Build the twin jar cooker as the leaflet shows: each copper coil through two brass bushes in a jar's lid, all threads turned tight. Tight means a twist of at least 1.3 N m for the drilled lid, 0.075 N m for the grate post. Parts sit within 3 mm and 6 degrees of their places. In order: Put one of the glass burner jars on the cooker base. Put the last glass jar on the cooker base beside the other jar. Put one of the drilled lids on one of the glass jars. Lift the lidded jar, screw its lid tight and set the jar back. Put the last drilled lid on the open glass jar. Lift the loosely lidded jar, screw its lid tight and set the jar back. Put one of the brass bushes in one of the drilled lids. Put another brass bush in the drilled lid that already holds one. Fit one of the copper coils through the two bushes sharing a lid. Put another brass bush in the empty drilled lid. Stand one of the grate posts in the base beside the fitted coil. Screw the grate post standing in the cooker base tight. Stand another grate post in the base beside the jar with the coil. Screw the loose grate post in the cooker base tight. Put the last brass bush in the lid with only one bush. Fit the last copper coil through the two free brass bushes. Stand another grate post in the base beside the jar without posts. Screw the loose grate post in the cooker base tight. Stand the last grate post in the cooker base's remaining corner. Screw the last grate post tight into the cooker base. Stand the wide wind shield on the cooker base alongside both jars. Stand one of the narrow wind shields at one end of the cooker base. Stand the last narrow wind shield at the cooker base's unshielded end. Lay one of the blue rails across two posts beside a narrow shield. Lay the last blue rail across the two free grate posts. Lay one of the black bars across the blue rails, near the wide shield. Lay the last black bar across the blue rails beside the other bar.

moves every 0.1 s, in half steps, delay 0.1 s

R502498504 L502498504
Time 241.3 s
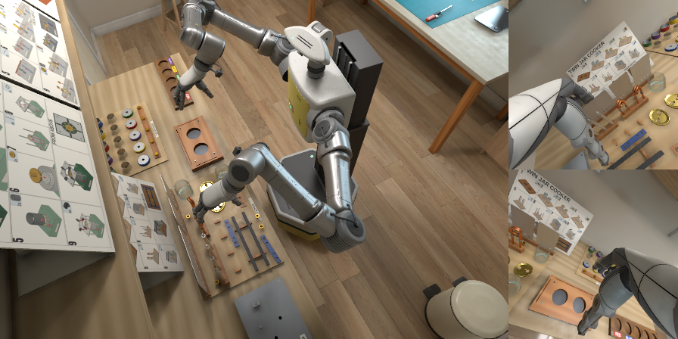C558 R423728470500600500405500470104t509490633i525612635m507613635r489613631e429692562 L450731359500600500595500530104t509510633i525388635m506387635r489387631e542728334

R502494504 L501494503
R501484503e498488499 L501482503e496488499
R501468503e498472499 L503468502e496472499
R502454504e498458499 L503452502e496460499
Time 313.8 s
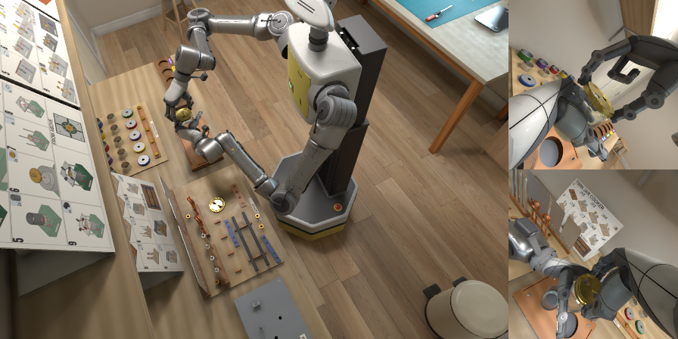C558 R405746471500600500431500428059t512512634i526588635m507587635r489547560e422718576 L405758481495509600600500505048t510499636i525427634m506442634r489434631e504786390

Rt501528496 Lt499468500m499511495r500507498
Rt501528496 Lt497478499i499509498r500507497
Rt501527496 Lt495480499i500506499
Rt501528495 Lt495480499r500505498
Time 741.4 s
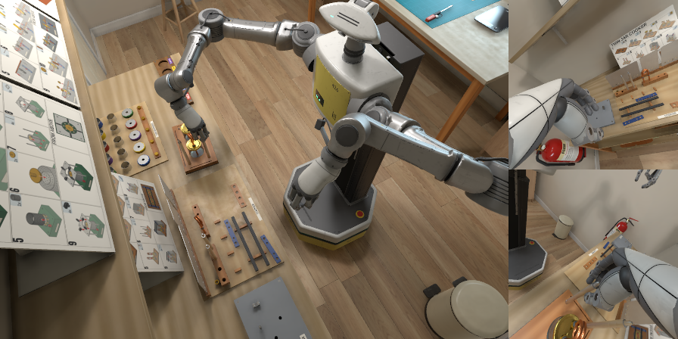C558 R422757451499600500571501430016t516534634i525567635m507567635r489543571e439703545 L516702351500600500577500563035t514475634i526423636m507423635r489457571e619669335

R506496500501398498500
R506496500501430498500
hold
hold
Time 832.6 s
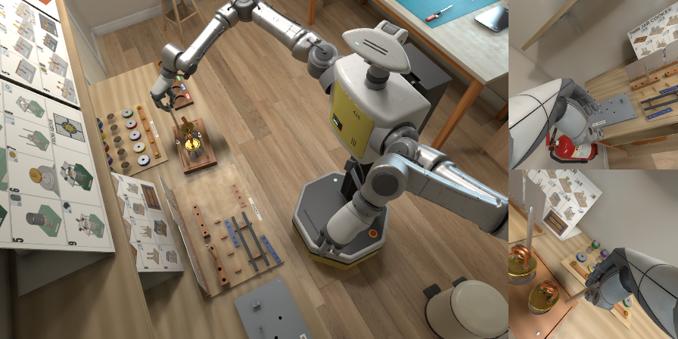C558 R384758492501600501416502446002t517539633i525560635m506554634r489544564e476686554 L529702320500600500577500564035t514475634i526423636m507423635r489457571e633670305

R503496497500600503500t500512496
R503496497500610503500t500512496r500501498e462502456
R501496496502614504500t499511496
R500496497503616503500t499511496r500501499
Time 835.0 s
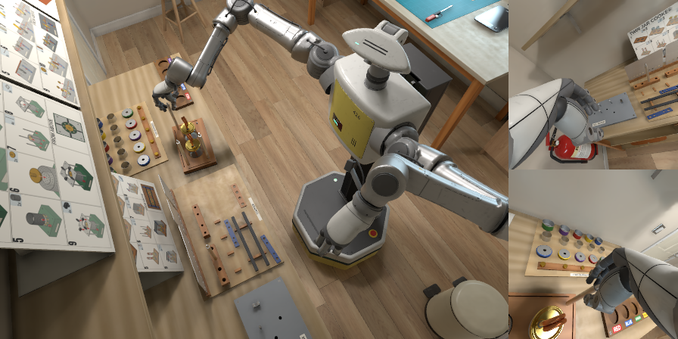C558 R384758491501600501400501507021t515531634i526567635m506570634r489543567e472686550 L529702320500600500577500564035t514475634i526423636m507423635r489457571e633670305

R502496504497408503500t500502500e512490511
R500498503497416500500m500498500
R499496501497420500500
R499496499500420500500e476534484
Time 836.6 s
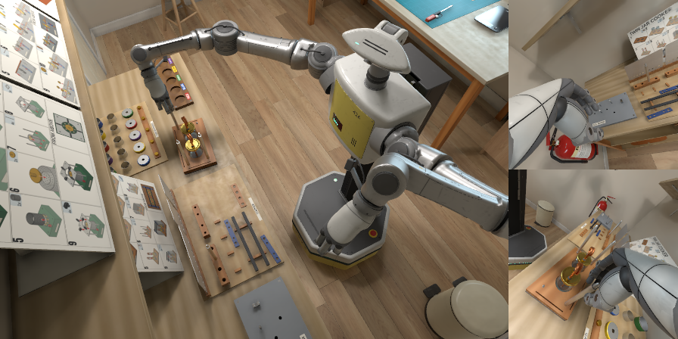C558 R384757492500600499541500409018t516533634i526567635m507568635r489543571e455702525 L530702320500600500577500564035t514475634i526423636m507423635r489457571e633669306

R504500498501504499500t500503500i500497500m500496500
R504498501500506500500t501504500i500496500m500495500
R504496501500508500500i500496500m500495500
R504496501499508501500t501504500i500496500m500495500
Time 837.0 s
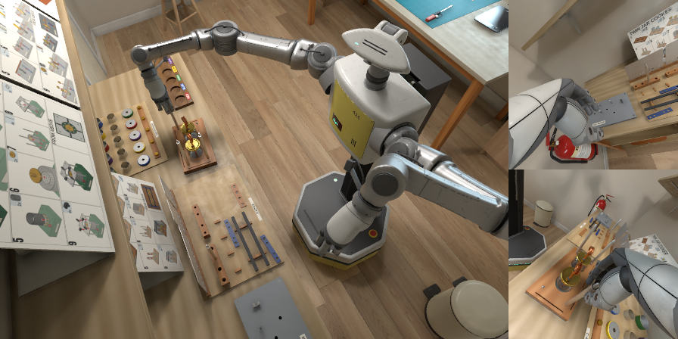C558 R384758492500600500538500408011t516536634i526564635m507563635r489543571e455701526 L529702320500600500577500564035t514475634i526423636m507423635r489457571e633669306

R504498501500508500500t500499500i500496500m500495500
R503498500500508500500i500496500m500495500
R503498500500514500500i500496500m500500499
R503498500501550501500m500501499e532480560
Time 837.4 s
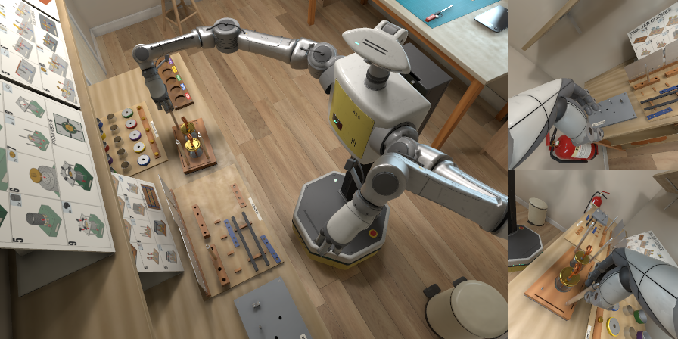C558 R384758492501600500532500405008t516535634i526560635m507558636r489543571e457701529 L529702320500600500577500564035t514475634i526423636m507423635r489457571e633669306

R503498503501588501500t500505499i499499499m500497499
R504496504499610501500t501511497i498497498m499494498r500501497
R504496504497614503500t501515496i498494497m499492497r500500497e568446584
R503496500499604504500t501513496r500500497
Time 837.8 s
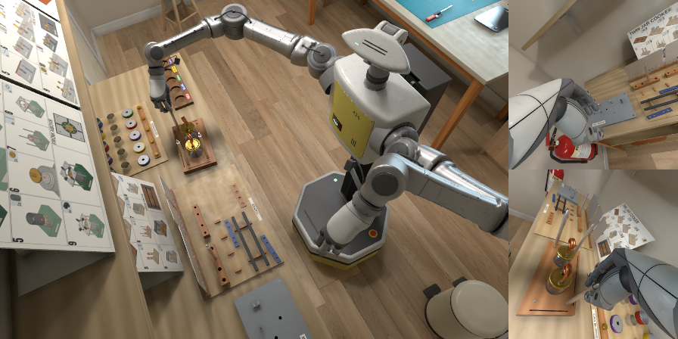C558 R384758492501600502472502404005t517538634i525560635m507558635r489544569e469692548 L530702320500600500577500564035t514475634i526423636m507423635r489457571e633669306

R504496498499590504500t500511497i498492497r500500497
R503496497497584503500t500511496i498491497m500494497r500500497
R504496498497582503500t500511496r500500497
R504496498499582504500t500512496r500501497e506488502
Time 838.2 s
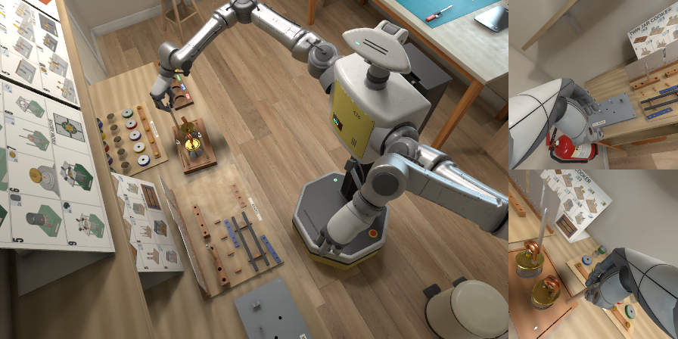C558 R384758492502600501424502435003t517539634i525560635m506556635r489544566e475687553 L530702320500600500577500564035t514475634i526423636m507423635r489457571e633670305

R503496497500588503500t500512496r500501497
R503496497500600503500t500511496r500501497
R503496497500610503500t500511496
R501496496501616501500t500511496r500501498e449506439
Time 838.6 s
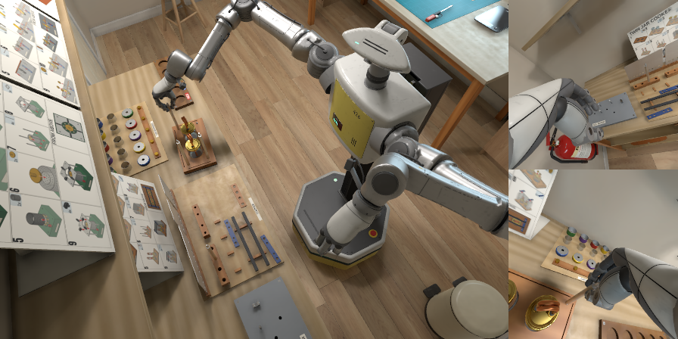C558 R384758492501600500400501502003t517539633i526560635m507556635r489545561e473687551 L530702320500600500577500564035t514475634i526423636m507423635r489457571e633669306

R501496496501616501500t500512497r500502499
R501494496503616500500t500512497e438502408
R501494496503616500500t500512496
R500496497503616500500t499512496
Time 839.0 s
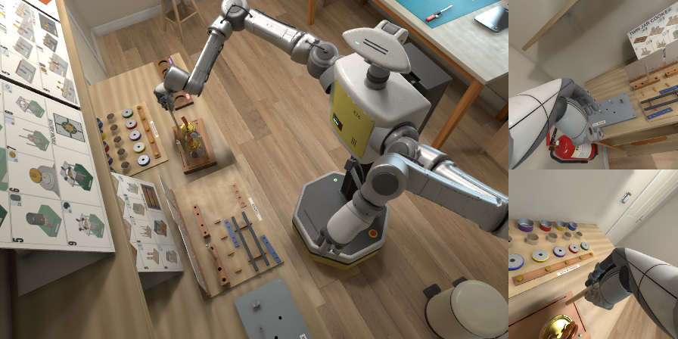C558 R384758492501600499433501574003t517539634i526559635m507556635r489547560e462688535 L530702320500600500577500564035t514475634i526423636m507423635r489457571e633669306

R500494497503596500500t499512496e456510408
R500494497503552500500t499512496
Rt499512496
Rt499512496
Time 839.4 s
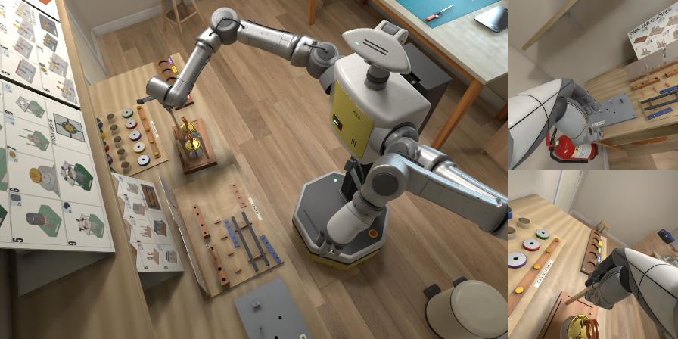C558 R384758492500600499480501598003t517539634i526559635m507556635r489547560e456689524 L529702320500600500577500564035t514475634i526423636m507423635r489457571e633670306

Rt499512496
Rt499507498i499495499m500497499
R500494497500496500500t500501500i500499500m500499500
R499496499500476500500t500499500i500501500m500501500
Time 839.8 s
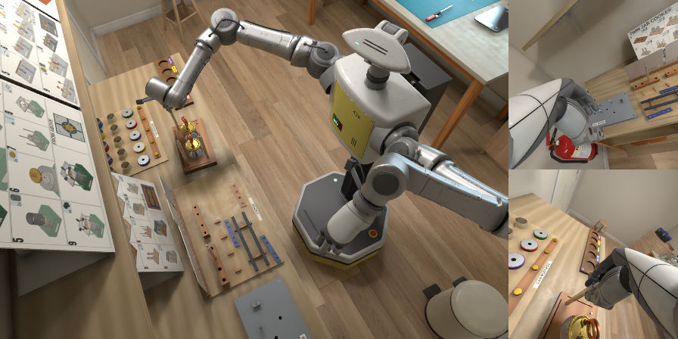C558 R384758492500600500480500598003t517538634i526560636m507556635r489547560e456689524 L530702320500600500577500564035t514475634i526423636m507423635r489457571e633669306

R499496499500440500500
R500496500500410500500t500499499i499501499m500501499
R500496500499396501500t500499500
R500496500499394501500t499496500i500504500m500504500e550490582
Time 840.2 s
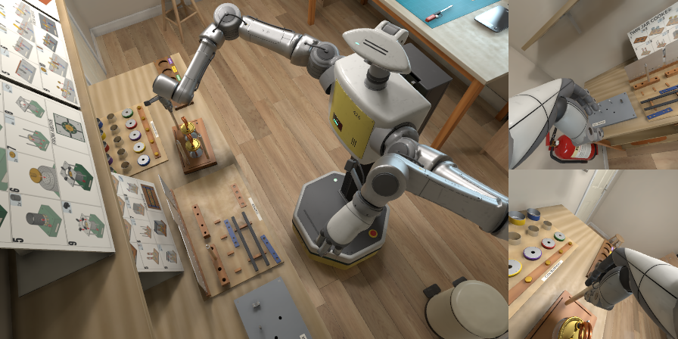C558 R384758492501600500446500584006t516537634i526561636m507558635r489547560e460688532 L530702320500600500577500564035t514475634i526423636m507423635r489457571e633669306

R501496499499394501500t499495500i500507500m500510500r500498505
R503498500497394500500t499496500i500505500m500511500r500497507
R503498503497394500500t500499500m500507500r500497507
R502496504497398500500m500501500r500499506
